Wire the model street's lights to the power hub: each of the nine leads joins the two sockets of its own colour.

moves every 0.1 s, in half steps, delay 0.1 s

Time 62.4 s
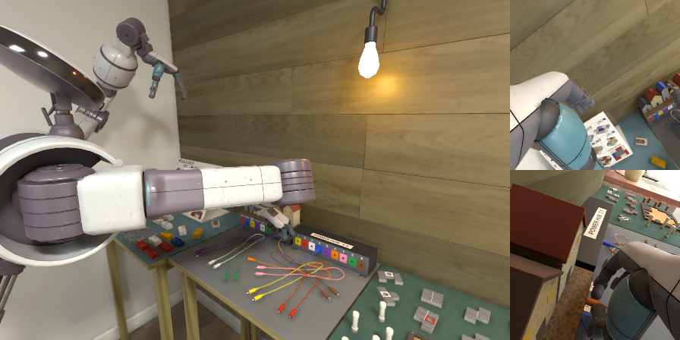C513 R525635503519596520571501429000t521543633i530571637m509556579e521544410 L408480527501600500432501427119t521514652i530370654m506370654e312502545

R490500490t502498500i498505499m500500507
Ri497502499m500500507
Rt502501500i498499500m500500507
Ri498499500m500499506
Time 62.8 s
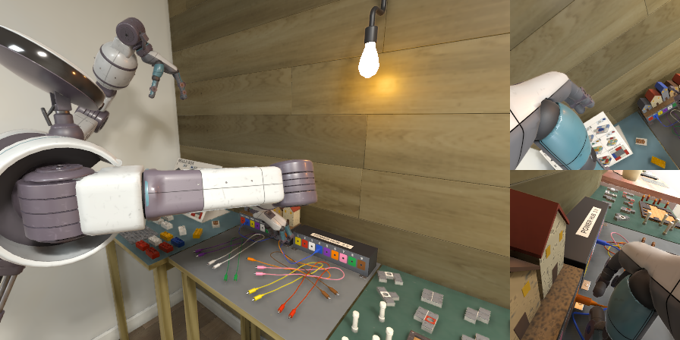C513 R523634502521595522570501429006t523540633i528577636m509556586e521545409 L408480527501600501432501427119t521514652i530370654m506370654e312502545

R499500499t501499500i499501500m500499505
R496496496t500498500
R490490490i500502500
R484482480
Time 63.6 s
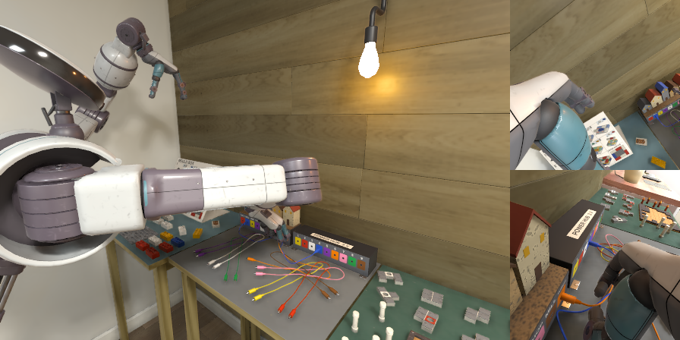C513 R518631496519595523576501435007t524538633i526578636m509554593e524542403 L408480527501600500432501427119t521514652i530370654m506370654e312502545

R475498458499416501500e529462391
R476500462500412503500e526464381
R477500464501412501500e519474376
R477502464500412500500e515478372
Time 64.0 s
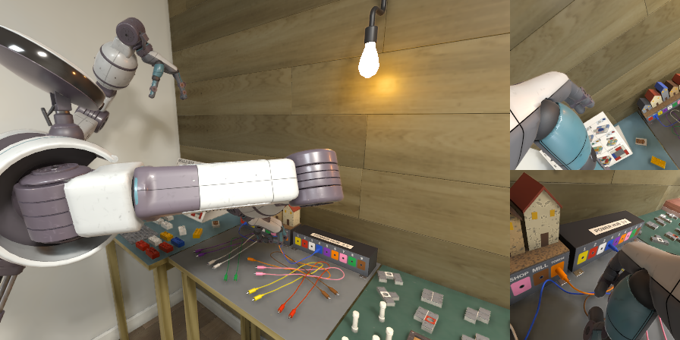C513 R512630488504596528599500487008t524538633i526578636m509554593e530534382 L408480527501600500432501427119t521514652i530370654m506370654e312502545

R477502464500412500500e507482373
R477504464500410503500e500494374
R477504467500412503500e496514378
R481508468501416501500e493524395
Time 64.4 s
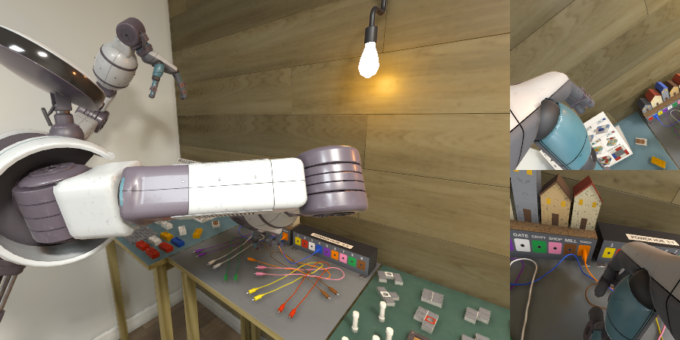C513 R506631480487596524588500548008t524538633i526578636m509554593e531531358 L408480527501600501432501427119t521514652i530370654m506370654e312501545

R483510472501422501500e493506428
R485510478501438501500e495494456
R488510484501456501500e497496473
R495506491501476501500e498500486
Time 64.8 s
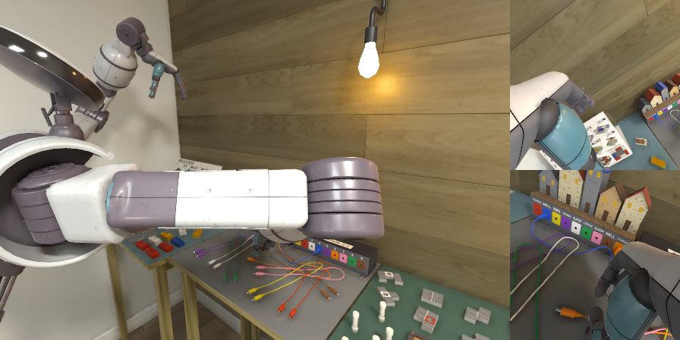C513 R500633473477596513548500588008t524538633i526578636m509554593e530533342 L408480527501600501432501427119t521514652i530370654m506370654e313502545

Re499500499
hold
hold
R491508508
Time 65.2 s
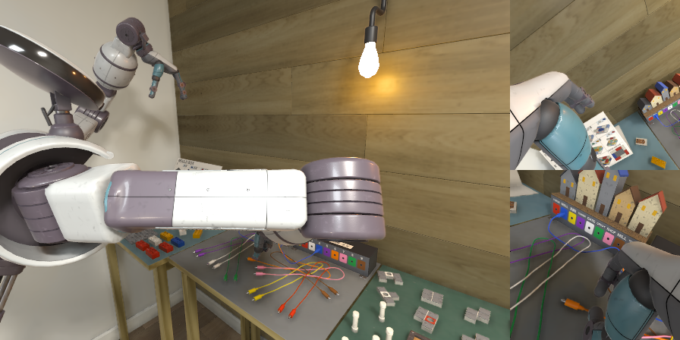C513 R500633473475596512541499591008t524538633i526578636m509554593e530532341 L408480527501600501432501427119t521514652i530370654m506370654e312502545

R478516515500502503500
R468528519
R470532520
R478532515
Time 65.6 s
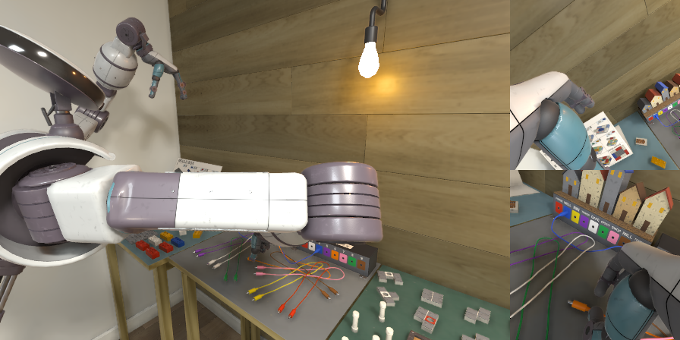C513 R496636475474596512542500591008t524538633i526578636m509554593e530535345 L408480527501600501432501427119t521514652i530370654m506370654e312502545

R490528507
R496520501
R500514500
hold
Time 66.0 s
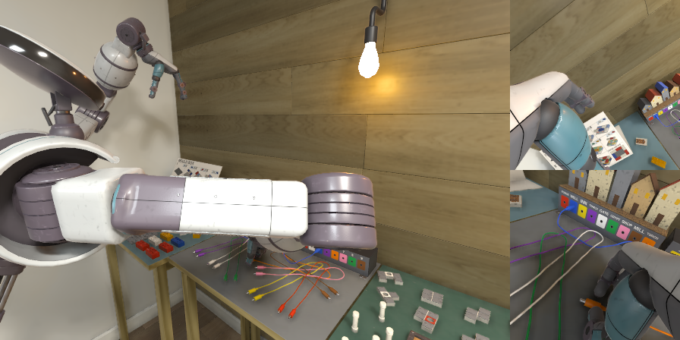C513 R493642477474596512542500591008t524538633i526578636m509554593e531540349 L408480527501600501432501427119t521514652i530370654m506370654e312502545

R500504500
hold
Rt500500501
Rt500502501i500498500
Rt500505501i500495500
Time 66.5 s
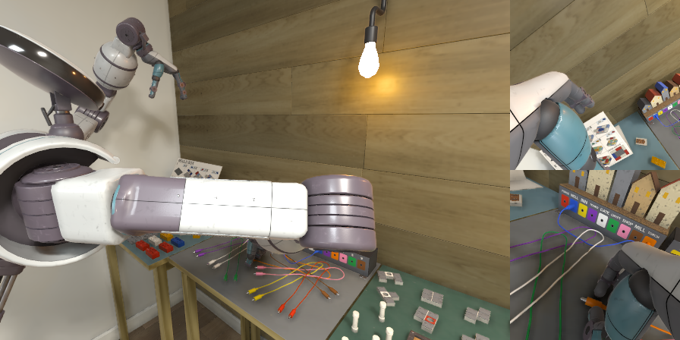C513 R493643477474596512542500591007t524539633i527578635m509554593e531541349 L408480527501600501432501427119t521514652i530370654m506370654e312502545

hold
Ri501495500
Rt500502500i501495500
Rt500502500i501495500
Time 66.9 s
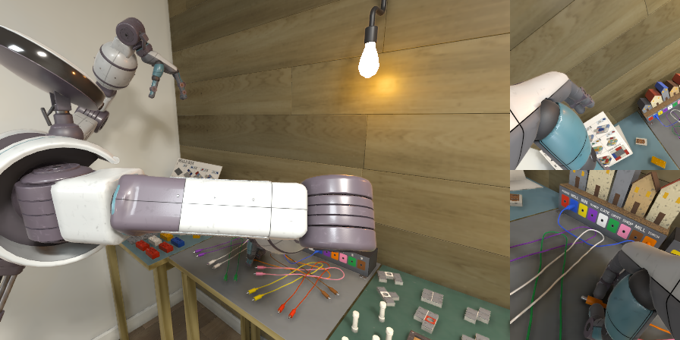C513 R493643477474596512542500591000t524543633i527572635m509554593e531541349 L408480527501600501432501427119t521514652i530370654m506370654e312502545

Rt500499500i500499499
Rt500501499i500498498m500500498
Rt500504498i500496497m500499496
Rt500505498i501495497
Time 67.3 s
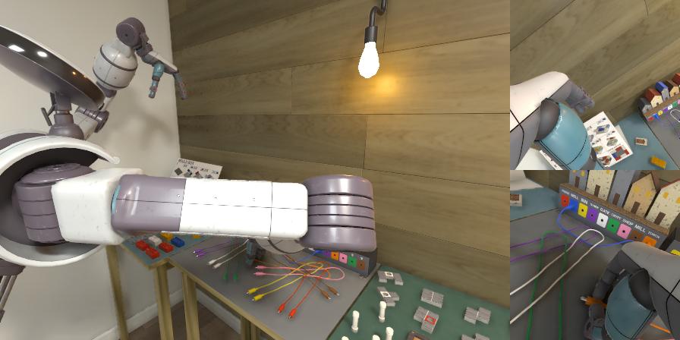C513 R493643477474596512542500591000t525543632i527571635m509555592e531541349 L408480527501600501432501427119t521514652i530370654m506370654e312502545

Rt500506498i501494498m500500496
Rm500500496
Rm500500496
Rt501506498m500500496
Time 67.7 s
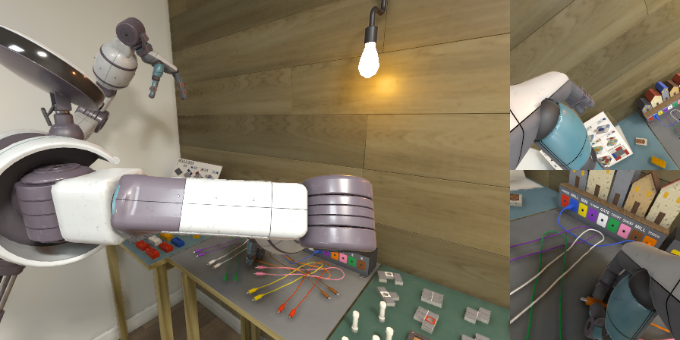C513 R493643477474596512542500591000t524544632i527569635m509554586e531541349 L408480527501600501432501427119t521514652i530370654m506370654e312502545

Ri501494497m500500496
Rt501508497i501493496m500500496
R501496499t501512495i502489494m500501497
R501490499t502513494i503488493m500501498
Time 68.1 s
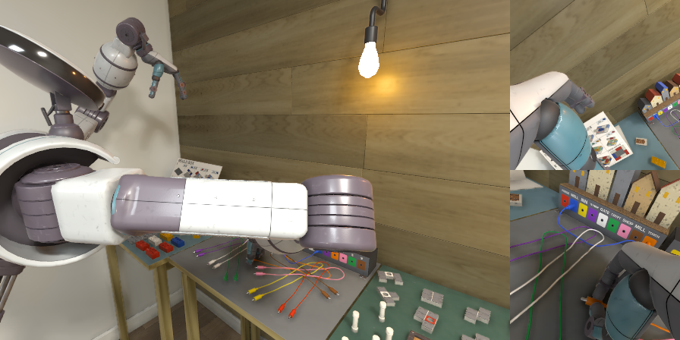C513 R493643477474596512542500591000t524544632i527569635m509554581e531541349 L408480527501600501432501427119t521514652i530370654m506370654e312502545

R503478500t501512495i502489494m500501498
R504464499500504500500t501507497i501492497m500501498
R516444494500522500500t501505498i500494498e497478479
R530432488499544501500
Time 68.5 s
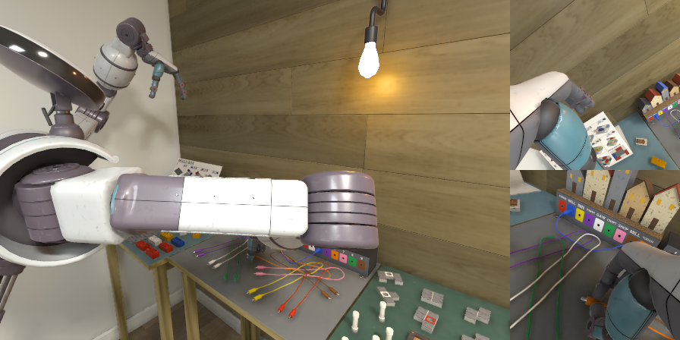C513 R494637477475596513545500589000t524544633i527569635m509556579e531539347 L408480527501600501432501427119t521514652i530370654m506370654e312502545

R562440478497566500500t501507497i501494497
R589462469497580500500t502508496i501492496
R606486464499588499500t502510495i501491495e498512489
R612502464499590499500t502511495i502490494e501510510
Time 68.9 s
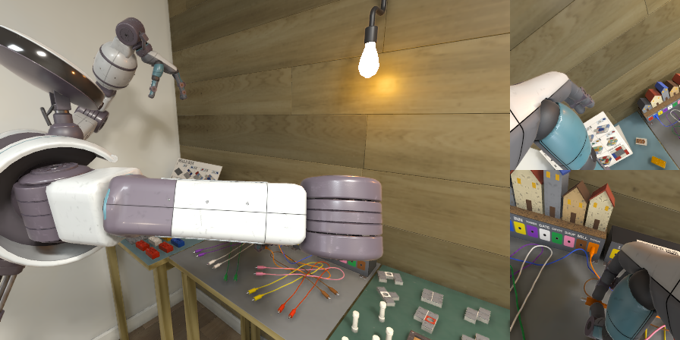C513 R508627472482596522581501559000t524544633i528569635m509556578e530538340 L408480527501600501432501427119t521514652i530370654m506370654e312501545

R613512466499590499500t502513494i502489493e503512527
R613516469499590499500t502514493i502487493e506514541
R611518470497590497500e508512553
R610520469496590498500e508512558
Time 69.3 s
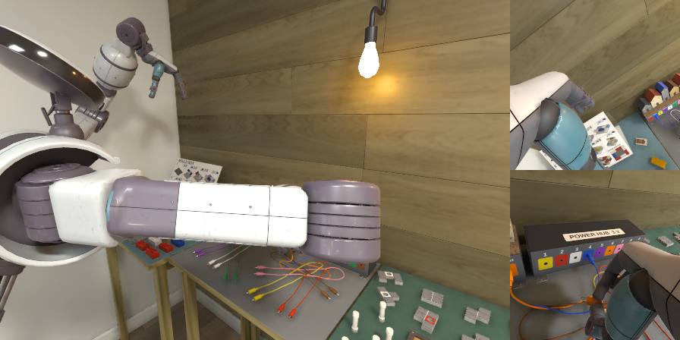C513 R535629464501596529600502491000t524545633i527569635m509556578e530540345 L408480527501600501432501427119t521514652i530370654m506370654e313502545

R606520470496588498500
R600520473496580498500
R581518479497564497500
R560514485497544497500
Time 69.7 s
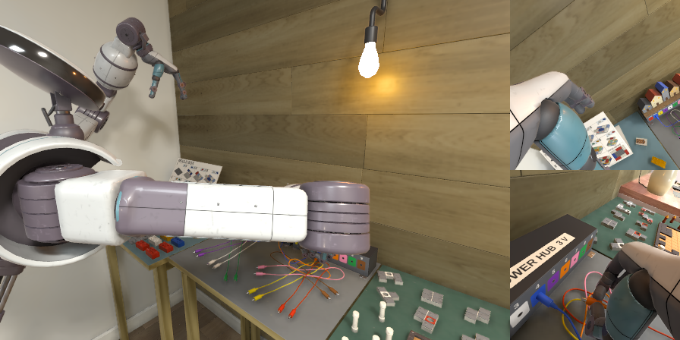C513 R554632459514596524583502444000t524545633i527569635m509556578e531543353 L408480527501600501432501427119t521514652i530370654m506370654e313502545

R533510491499524499500
hold
Rt502510495i502491495
R499500499499500499500t501506497i501495497
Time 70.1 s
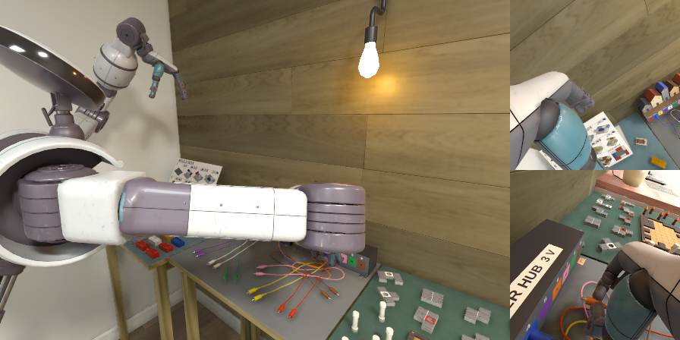C513 R560634457518596521574501432000t524545633i527569635m509556578e531545358 L408480527501600501432501427119t521514652i530370654m506370654e313502545

hold
hold
R511504512500502500500
R522506523500506500500
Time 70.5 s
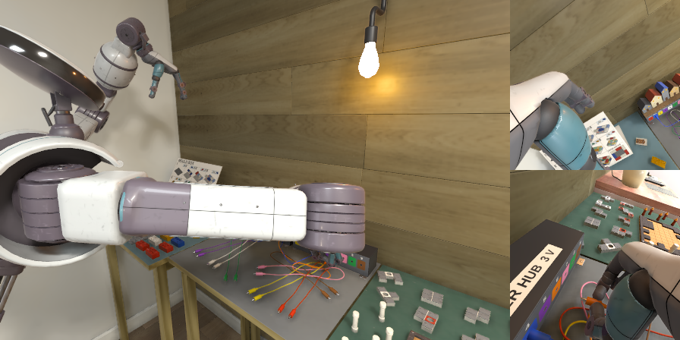C513 R560634457518596520573500432000t524544633i527569635m509556578e531545358 L408480527501600501432501427119t521514652i530370654m506370654e313502545

R527506529500506500500
R527504529500506500500
R520502522500506500500
R514500515
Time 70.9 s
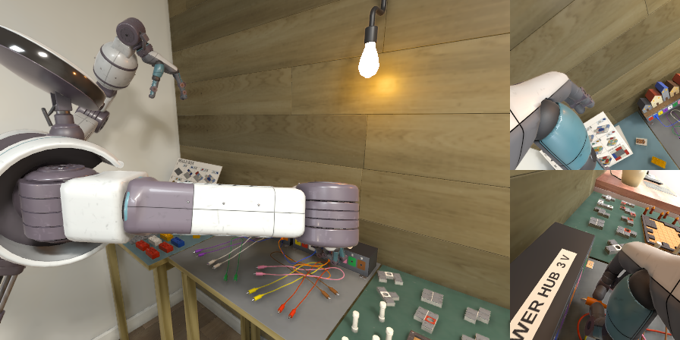C513 R565635463519596520570501429000t524544633i527569635m509556578e531546364 L408480527501600501432501427119t521514652i530370654m506370654e313502545

R507500507
R505500506
R505500506
R505500506
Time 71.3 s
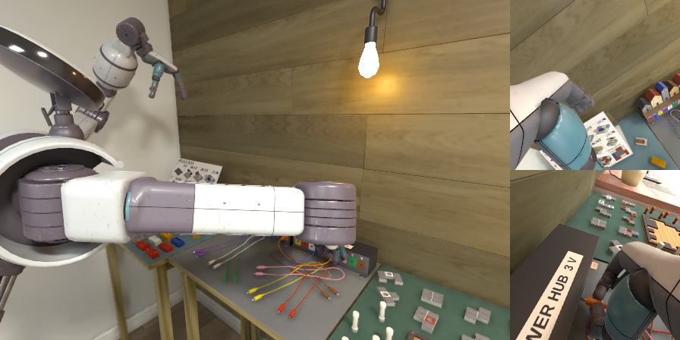C513 R567635465519596519570501428000t524544633i527569635m509556578e531547367 L408480527501600501432501427119t521514652i530370654m506370654e313502545

R504500507
R505500509t502507497i501493496e500492511
R508500509t503509496i502491495
R510500510t503510496i502490495
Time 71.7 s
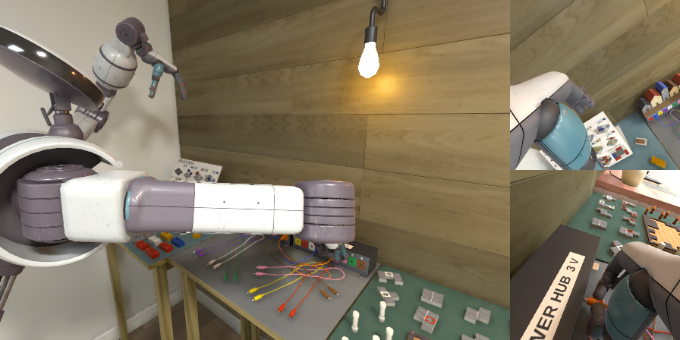C513 R567635465519596519570501428000t523545632i527569635m509556578e531546368 L408480527501600501432501427119t521514652i530370654m506370654e313502545

R510502510t503511495i502489494
R511500512t503513494i502487493
R511500512t504513494
R510502510
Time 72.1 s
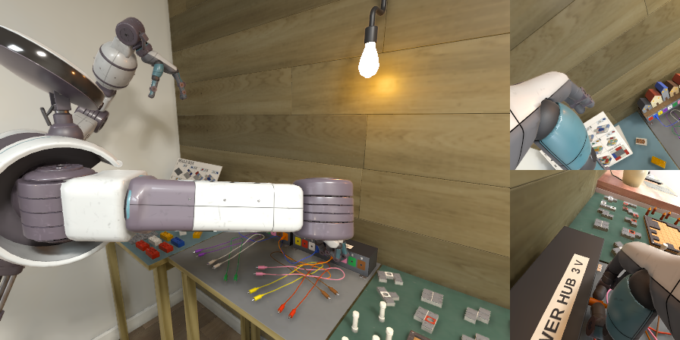C513 R569635467519596519570501428000t523545632i527569635m509556578e531546369 L408480527501600501432501427119t521514652i530370654m506370654e312501545

hold
R508502509
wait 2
R504502504t503507497i502493497
R503502500t501500500i500499500
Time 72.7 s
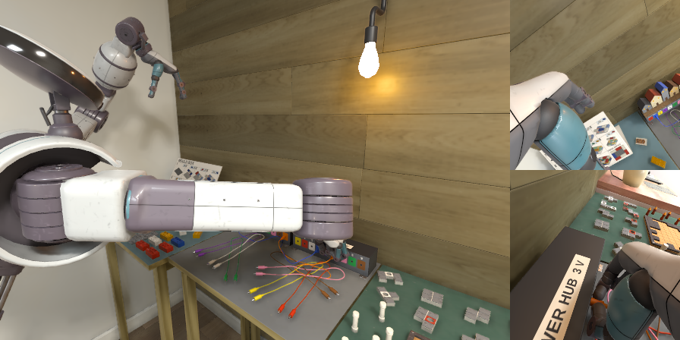C513 R569635467519596519570501428000t522545632i527569635m509556578e531546370 L408480526501600501432501427119t521514652i530370654m506370654e312501545

R501502499t500499500i500501500
R500502500t500499500
R495502494500500500500t500499500i500501500
R489502488503500497500t500499500i500501500
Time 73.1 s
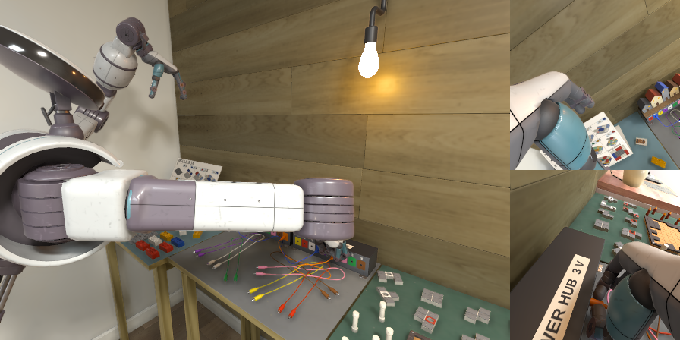C513 R569635467519596520570501428000t522543632i527571635m509556578e531546369 L408480527501600501432501427119t521514652i530370654m506370654e312502545

R485502481t500496500i499503500
R485500481503500497500i499504500
R490498490m500500502
Rt501500500m500499507
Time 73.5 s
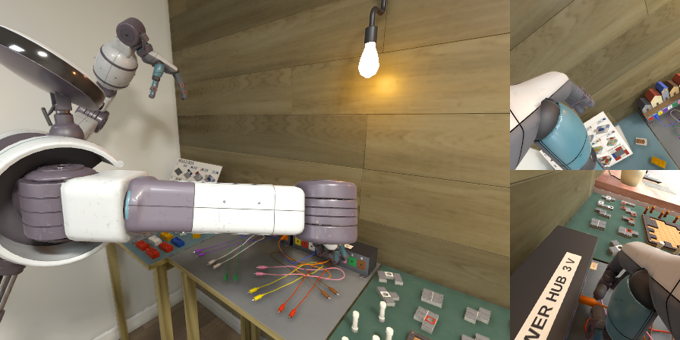C513 R566635464521595521570501428004t522540633i527574635m509556578e531546365 L408480527501600501432501427119t521514652i530370654m506370654e312502545

Ri500501500m500498509
Rt502501501m500498509
Rm500500507
R500500500m500501505e500510497
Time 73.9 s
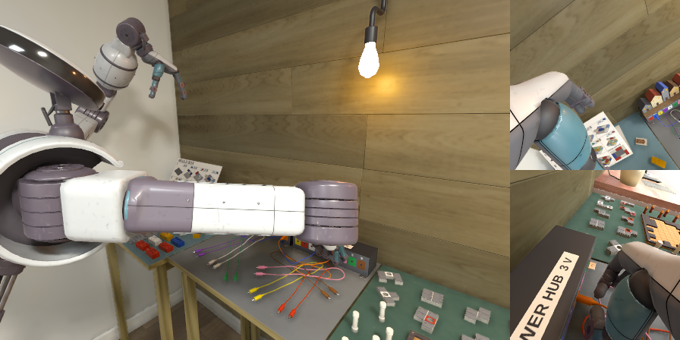C513 R566635464521595522570501428004t523540633i526576636m509554587e531546365 L408480527501600501432501427119t521514652i530370654m506370654e312502545

Re499524493
Re498530489
Rt500499500i500501500m500500501e497526491
R496498496t500498500i500502500
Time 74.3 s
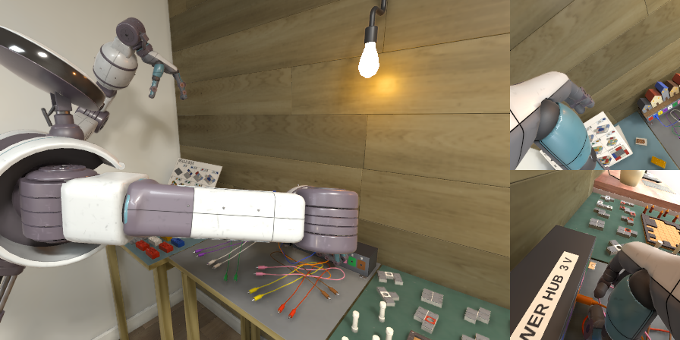C513 R566635464521595522570501428004t524541633i527576636m509555592e531551363 L408480527501600501432501427119t521514652i530370654m506370654e313502545

R490492490
R481482485504500502500
R468480480508496506500
R454484480512474516500
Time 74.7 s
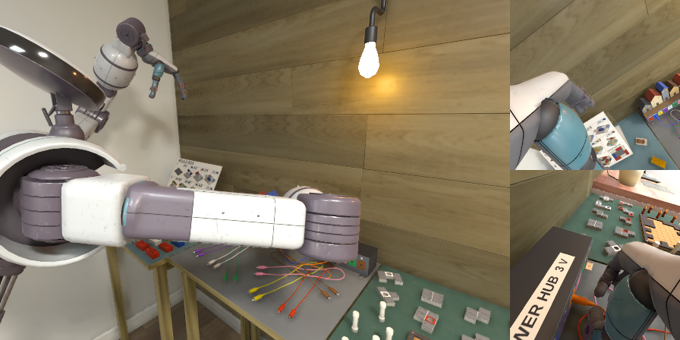C513 R564633462521595522570502428007t524539633i527578636m509554593e531551361 L408480527501600501432501427119t521514652i530370654m506370654e313502545

R443490485516446526500
R438494489519424535500
R441498495518412540500
R446498501511410539500
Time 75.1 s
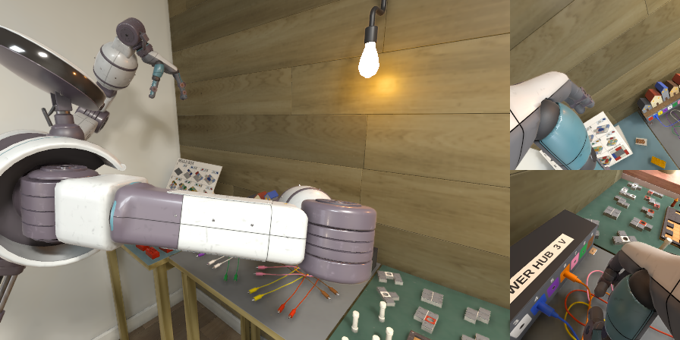C513 R552631459496594534587520454007t524539633i527578636m509554593e530548342 L408480527501600500432501427119t521514652i530370654m506370654e313502545

R447498505504410534500
R444498511501410524500
R443500512499410514500e501494504
R439502510503408500500e503496509
